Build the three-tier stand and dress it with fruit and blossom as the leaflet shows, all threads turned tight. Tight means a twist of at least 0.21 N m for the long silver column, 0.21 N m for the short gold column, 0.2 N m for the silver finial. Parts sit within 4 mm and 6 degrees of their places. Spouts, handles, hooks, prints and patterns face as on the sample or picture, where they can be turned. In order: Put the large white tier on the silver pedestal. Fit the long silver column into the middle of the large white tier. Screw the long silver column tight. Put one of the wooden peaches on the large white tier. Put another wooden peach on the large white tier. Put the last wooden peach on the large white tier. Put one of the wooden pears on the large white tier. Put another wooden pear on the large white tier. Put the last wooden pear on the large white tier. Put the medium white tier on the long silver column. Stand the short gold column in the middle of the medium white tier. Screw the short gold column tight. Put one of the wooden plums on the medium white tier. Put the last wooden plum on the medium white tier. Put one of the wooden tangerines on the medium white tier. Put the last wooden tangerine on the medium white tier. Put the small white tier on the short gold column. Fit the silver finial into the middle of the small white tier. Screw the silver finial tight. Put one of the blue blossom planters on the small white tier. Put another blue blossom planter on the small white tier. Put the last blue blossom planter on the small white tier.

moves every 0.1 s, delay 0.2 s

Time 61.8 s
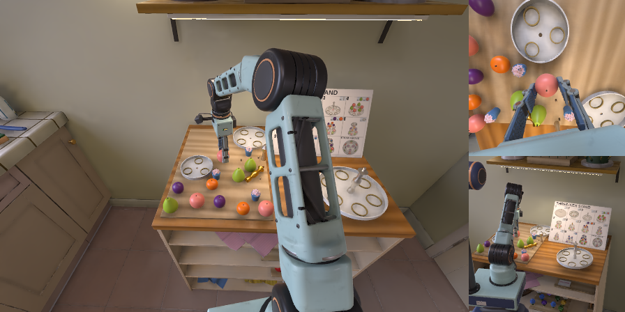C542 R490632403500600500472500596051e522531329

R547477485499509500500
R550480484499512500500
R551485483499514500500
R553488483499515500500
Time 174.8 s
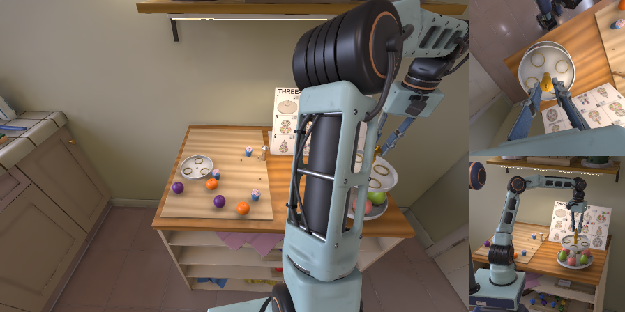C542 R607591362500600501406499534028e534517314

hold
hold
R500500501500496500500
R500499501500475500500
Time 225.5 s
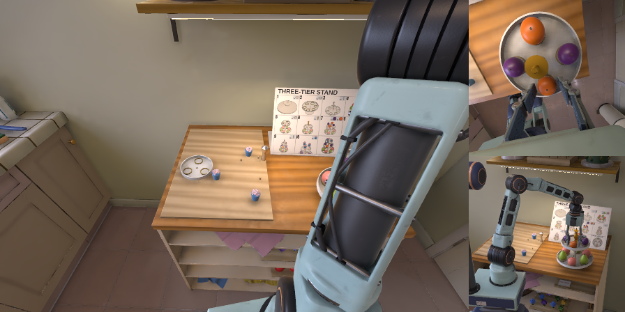C542 R605607348500600501600500497055e541508295

R493481501
R485484503
R471487508
R460492511500499500500
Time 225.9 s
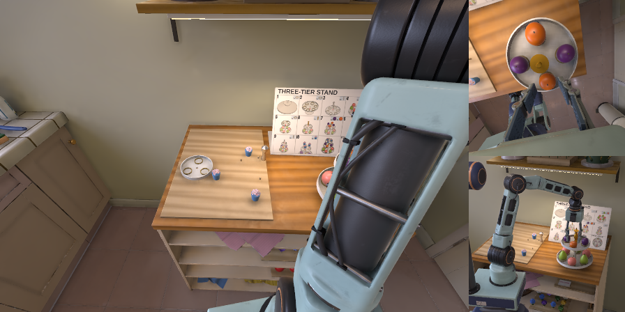C542 R604599348500600501600500497055e540507292

R452497515500497500500
R451502517500496500500
R451506519500495500500
R452508520500494500500
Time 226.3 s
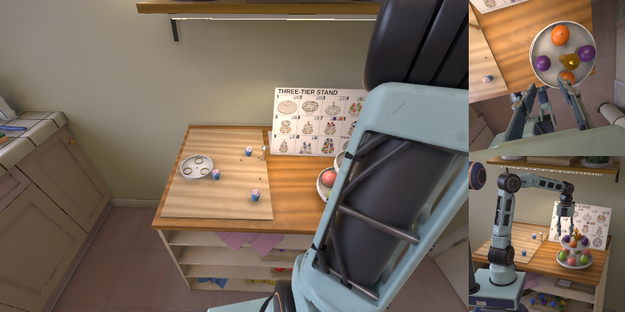C542 R589595353500600501600500499055e535504286

R453510521500494501500
R454512522500493501500
R453514522500493501500
R454514522500493500471
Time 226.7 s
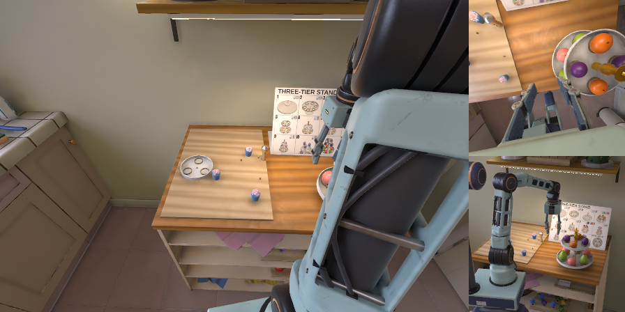C542 R568599361501600501600499507055e531504285

R455515522500493500500
R454516523501493501500
R454516523501493501500
R455516523500493500500
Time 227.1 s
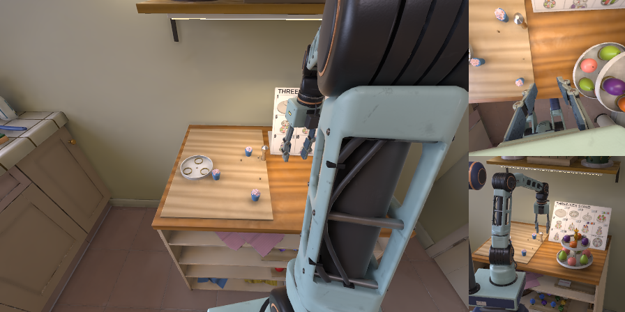C542 R547605371501600500598499518047e527506291

R455518524500493500500
R456519523501494501500e481512522
R455518522501493501500
R456517522501493500500
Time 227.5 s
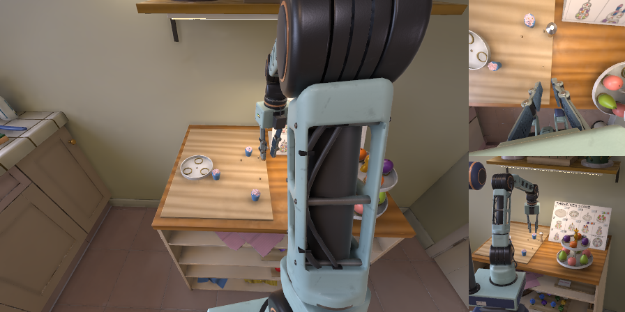C542 R528612381501600500596499528026e521510300

R456518523501493500500
R457519523500494500500
R455520523500494501500
R455520524501494501500
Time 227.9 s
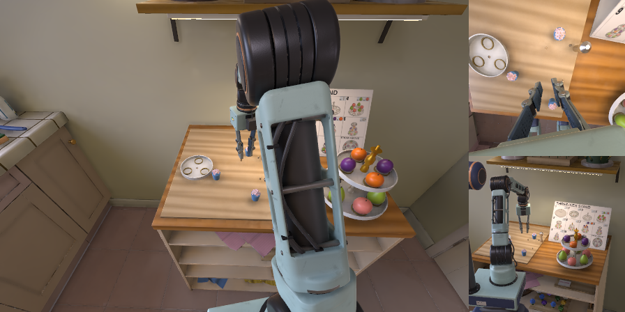C542 R511619390501600500593499536026e512516309

R457520523501495500500
R458521522501496500500
R463523519
R471522515
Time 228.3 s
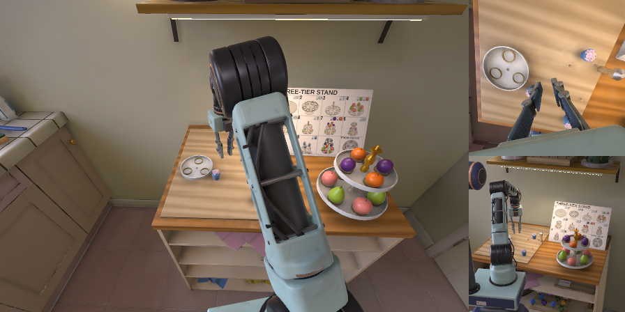C542 R489628401501600500589499545026e504527320

R483518509
R493514504
R499507501
hold
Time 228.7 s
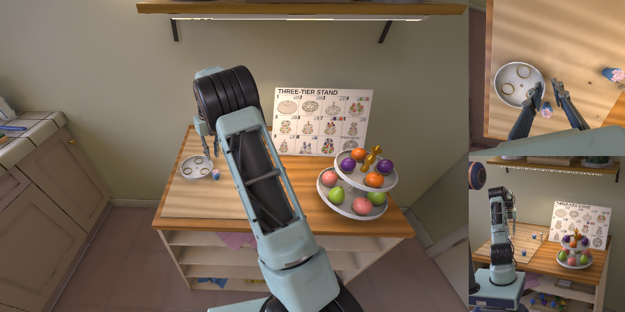C542 R477637407501600500588499547026e497538327

hold
hold
R500500500500500500496
R499502500500500501500
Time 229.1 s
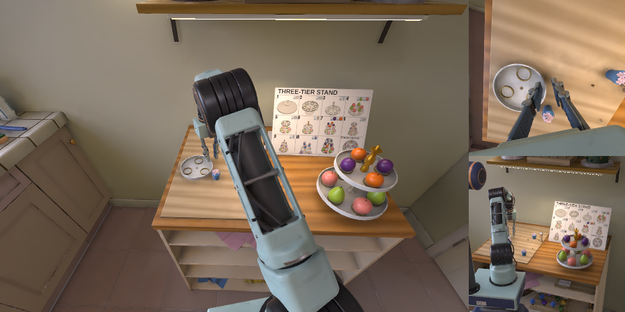C542 R476640408500600501588499547026e497538328

R498504499
R499505498
R499505499
R499505500
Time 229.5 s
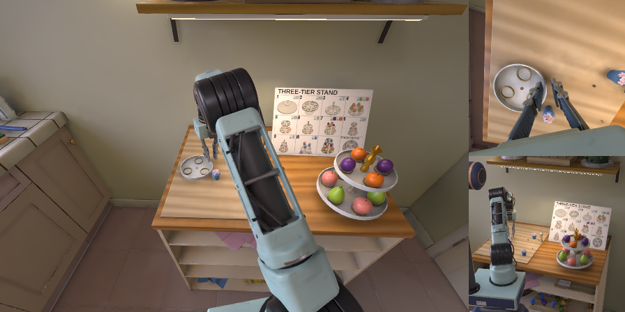C542 R476641408500600501588500547022e497538328

R500505500
R500505499
R500506500
R500506500
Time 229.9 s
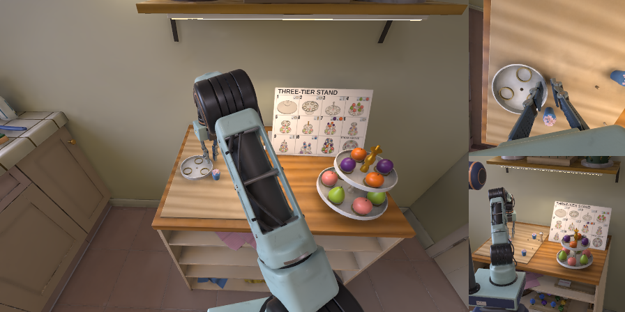C542 R475643407500600501588500547022e497539328

R500505500
R500505500
R500505500
R500500500
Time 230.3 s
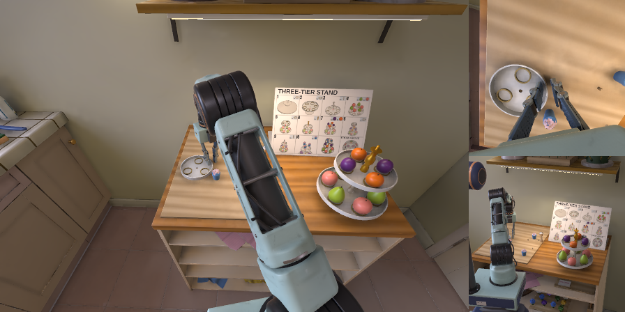C542 R475645407500600501588500547022e497540329

hold
hold
hold
hold
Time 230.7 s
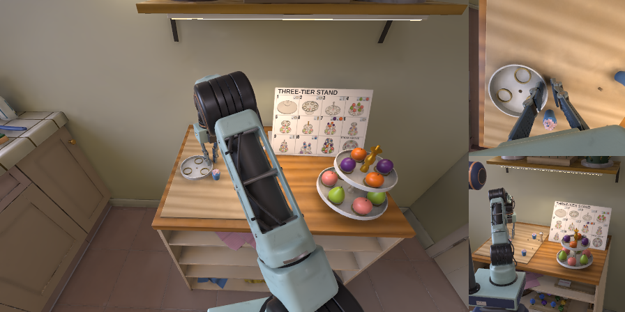C542 R475645407499600501588500547022e497540329

hold
R500500500500500500479
hold
R501501500
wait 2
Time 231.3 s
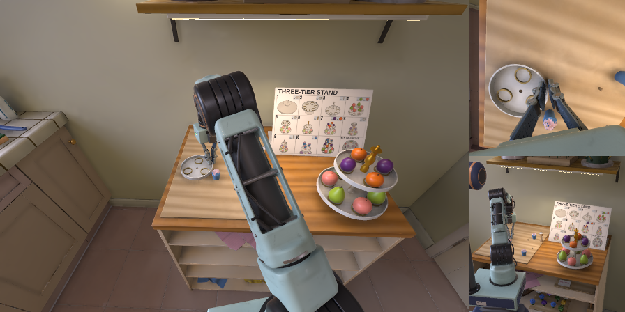C542 R475645407499600501588500547005e497540329

hold
hold
hold
R500497501
R500492500
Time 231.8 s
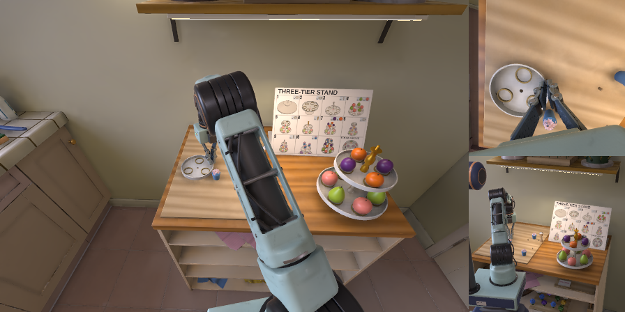C542 R476645407499600501588500547005e497540329

R500485500
R501479499
R506473499
R513469497499499500500
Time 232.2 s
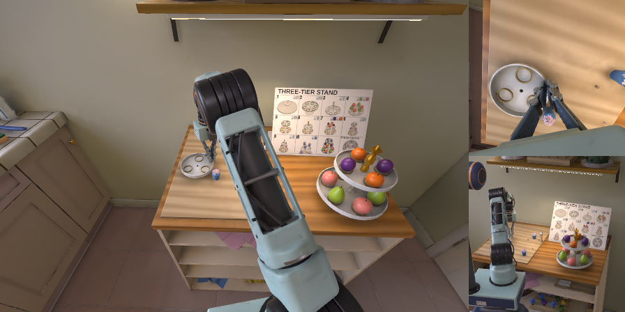C542 R476641407500600501588500547005e497539328

R526468493499497500500
R538469489499495500500
R545470487500491501500
R547473487500487501500
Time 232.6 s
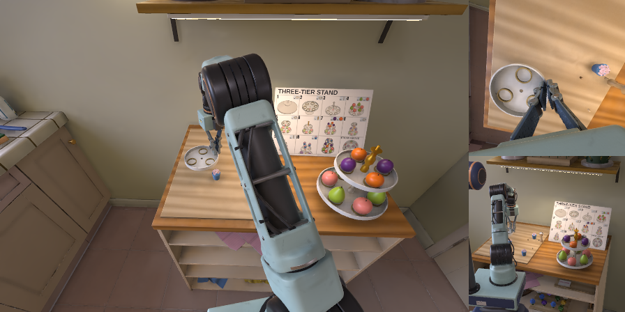C542 R484628405500600501587500550005e501532324

R546476487499485500500
R548477487499483499500
R548478487499483500500
R549478486499483500500
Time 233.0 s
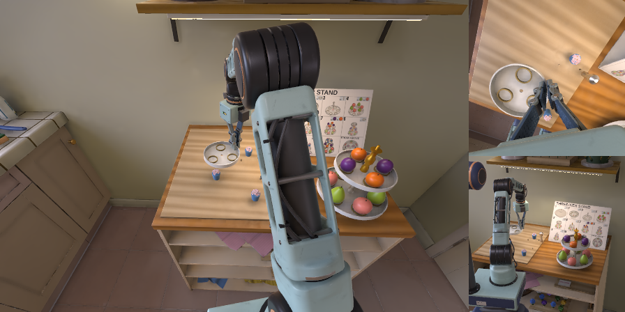C542 R504617399499600501575500566005e513521316

R548478486499483500500
R548478486500483500500
R548478486500483500500
R548478486499483500500
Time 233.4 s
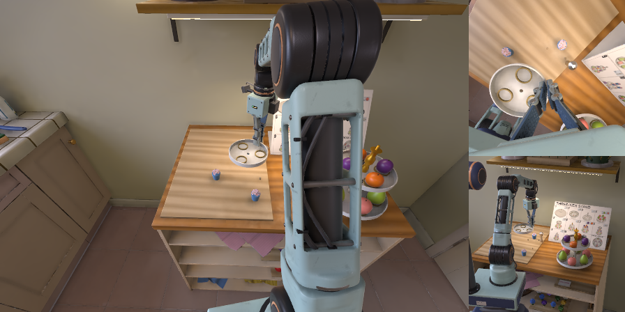C542 R525607393499600500556501583005e523515309

R549477487499482500500
R549477487499482500500
R548477486499483500500
R547477487500484500500
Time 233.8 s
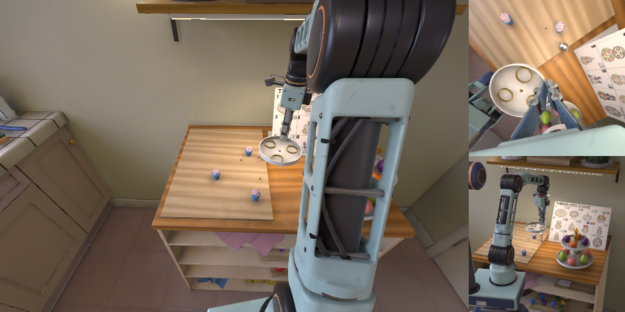C542 R544599388498600500535501594005e531511303

R547478487500485500500
R547478487500487499500
R543480488499491499500
R537482489499494500500
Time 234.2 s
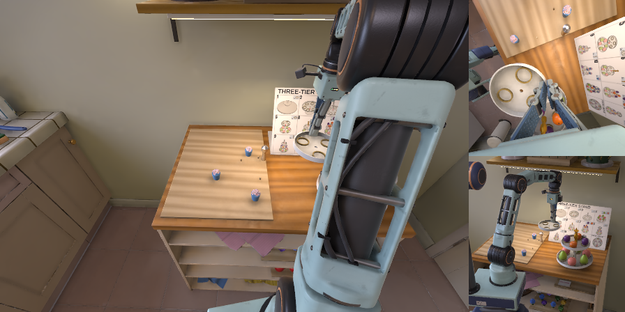C542 R564589382498600500511501599005e538510300

R526488493
R516493496
R507497498
R502499499
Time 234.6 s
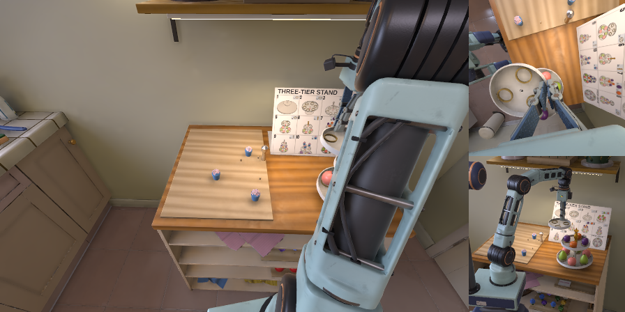C542 R581581377498600499501501600005e542510300

hold
hold
R504500501
R509499501
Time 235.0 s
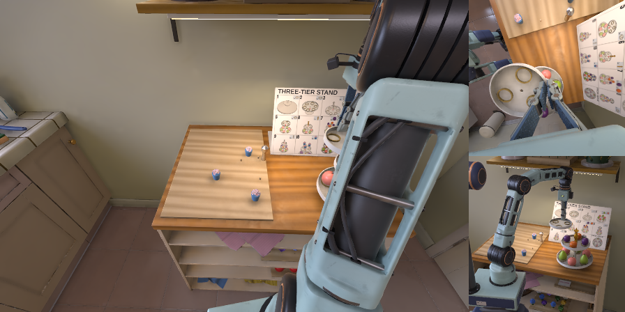C542 R582581377499600499502501600005e543510300

R517499501
R525499501501500500500e507506509
R533499502
R537499502501500500500
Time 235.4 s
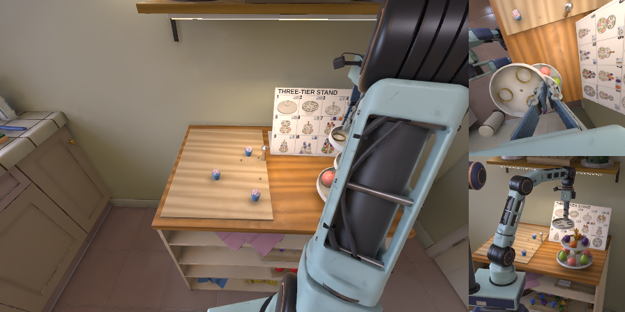C542 R586580377499600499502501600005e545511301

R535500502
R529501501
R518503502
R509505501
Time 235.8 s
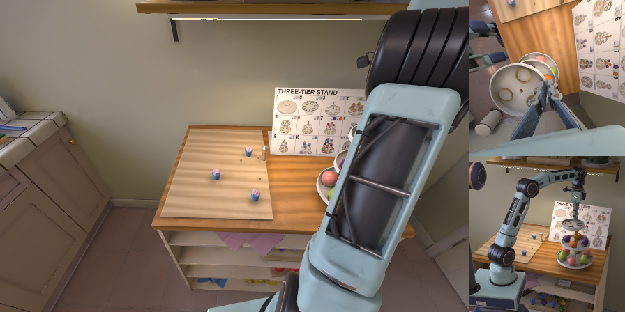C542 R602580378498600500502500600005e551516307

hold
hold
hold
hold
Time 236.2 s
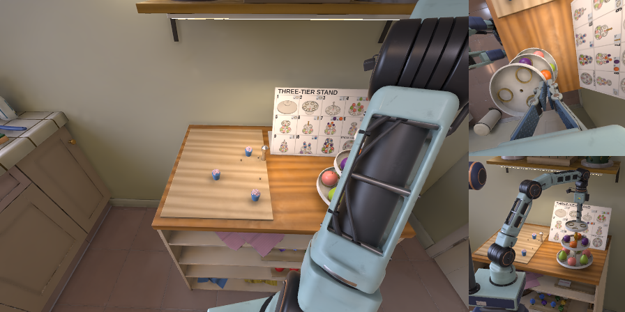C542 R606582378498600500501500600005e554518309

hold
R500501500
R501502500
R501503500
R500504500
R500505500
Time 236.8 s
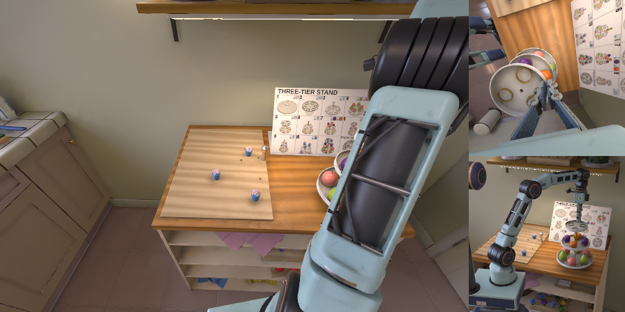C542 R606582378499600500501500600005e554518309

R500505500
R500505500
R500504500
R500504500
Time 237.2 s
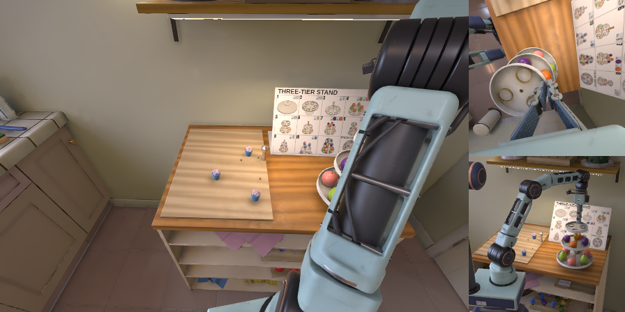C542 R606584378498600500502500600005e554518309

R500505500
R499505500
R499505500
R500505500
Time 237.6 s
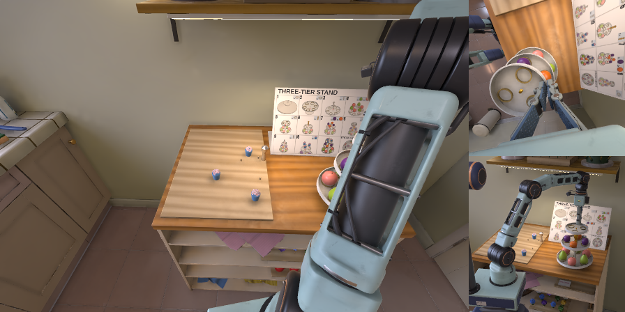C542 R607586379498600500502500600005e554518309

R500500500
hold
hold
hold
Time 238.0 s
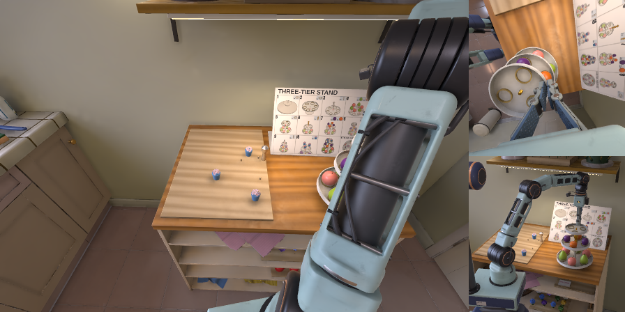C542 R606587379499600500501500600005e554518309

R500499500
hold
R500499500500500500514
R500498500
R500498500
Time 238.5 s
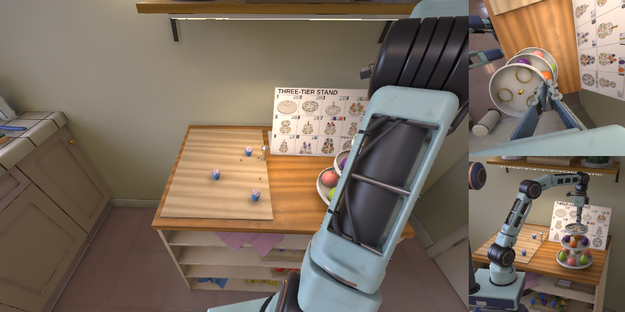C542 R606587378498600500502500600005e554518309

R501499500
hold
R500500500
hold
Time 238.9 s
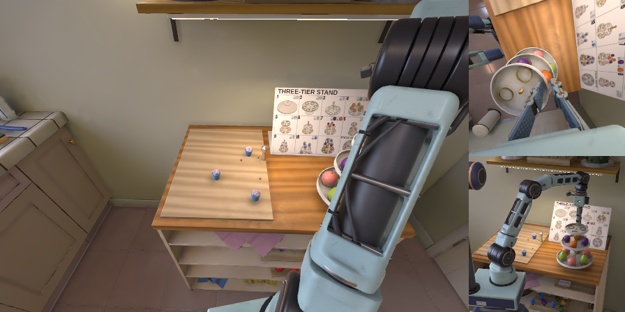C542 R606586379498600500502500600020e554518309

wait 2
R500496500
R500491500
R500485500
R499482501
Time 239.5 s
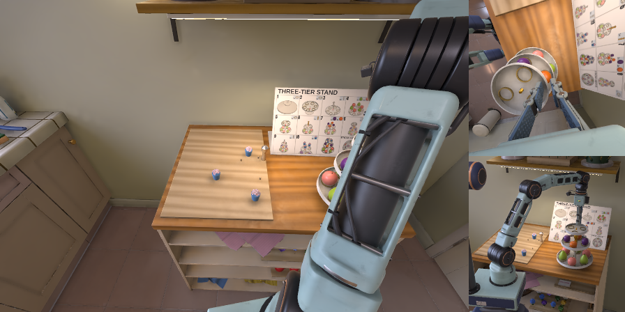C542 R606586379498600500501500600020e554518309

R494483503
R487489507
R475499514500498500500
R465508520500496500500
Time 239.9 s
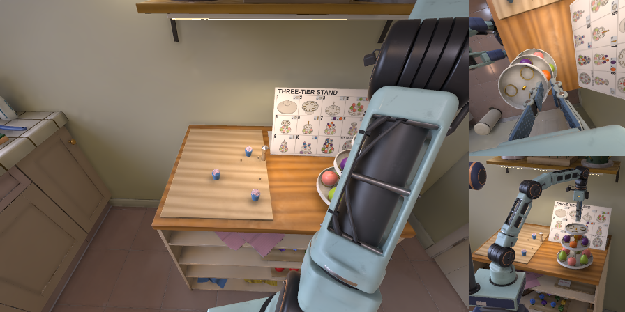C542 R605578379498600500502500600020e554518309

R459516522500491500500
R456520522500486500500
R456522522500482500500
R457523521500481500527
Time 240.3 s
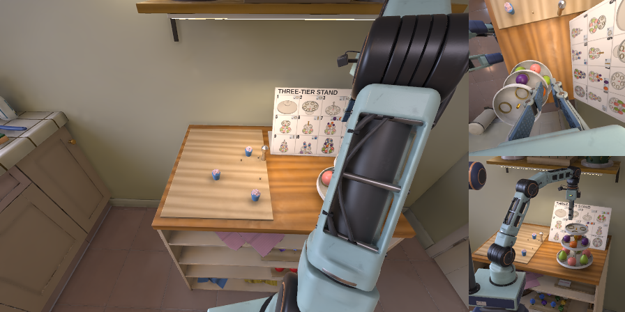C542 R590582388498600500492500600020e549517310

R459524520500482500500
R459524520501482500500
R459525520501481500500
R459526519501481500500
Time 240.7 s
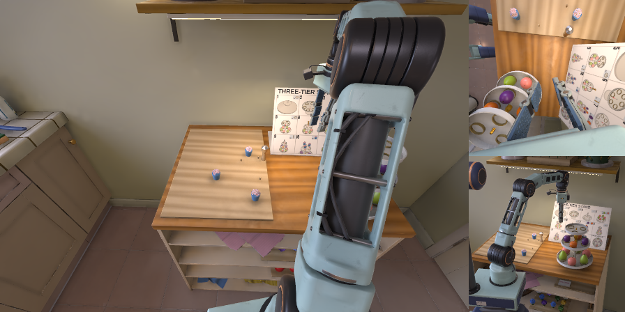C542 R571593397499600499465500594039e544518314

R460526519500482500500
R459527519500482500500
R460528520501483500500
R460530519501485500500
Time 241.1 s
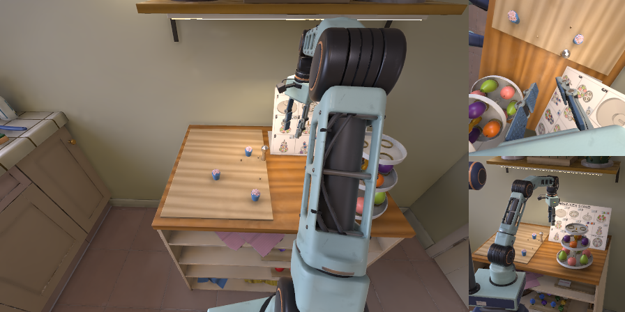C542 R555602404499600500443500582047e539522319

R466530516501490500500
R473529513501495500500
R485523507
R493517503
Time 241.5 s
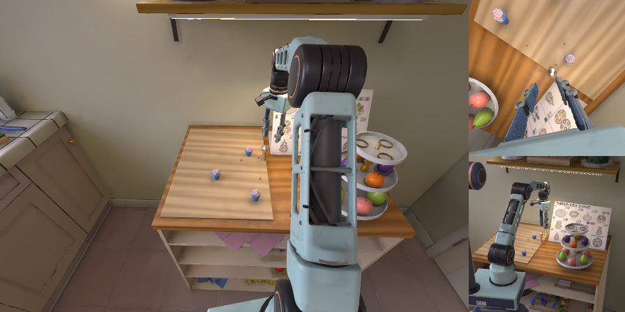C542 R537617413500600500426500567047e534528326

R498508501
Re496500500
hold
hold
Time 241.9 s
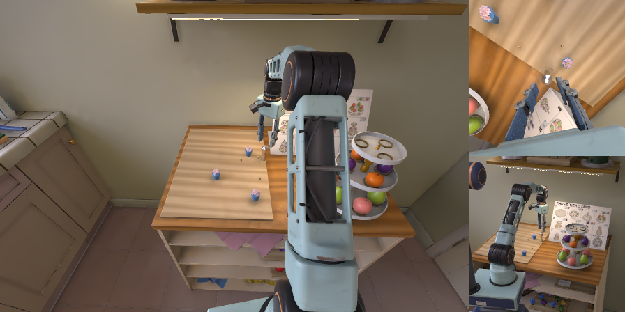C542 R534623414500600500426500567047e533531329

R501503499
R500507499
R499512499
R499517499
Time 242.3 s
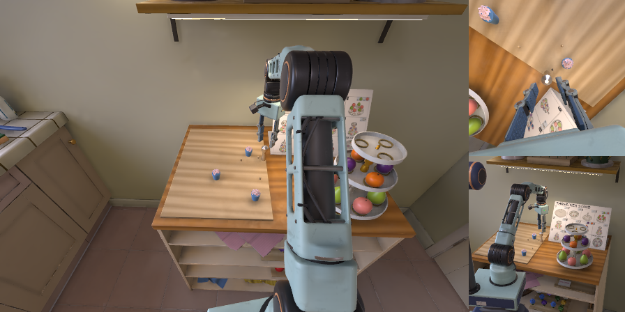C542 R534623414500600501426500567047e532530329

R500518499
R500515500
R500509500
R500505500
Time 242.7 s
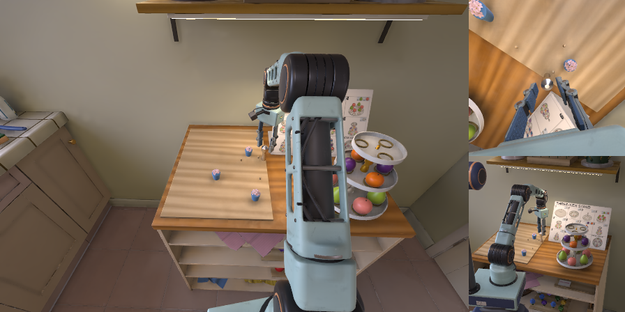C542 R534631414500600500426500567047e532532330

R500502500
hold
R500500500500499500460
R500500500500499500460
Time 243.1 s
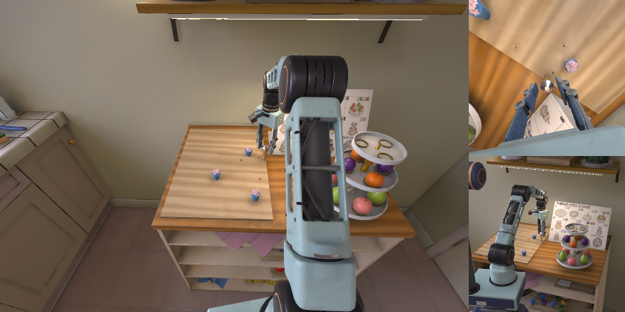C542 R534633414500600500426500567047e532533331

R500500500500500500460
R500500500500500500461
hold
hold
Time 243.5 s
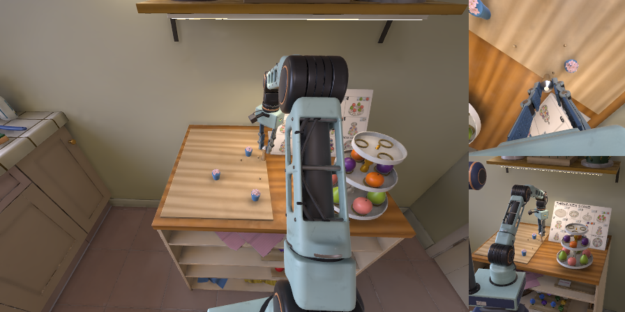C542 R534633414500600501425500567028e532533331

hold
hold
R500496500
R500491500
R500485500
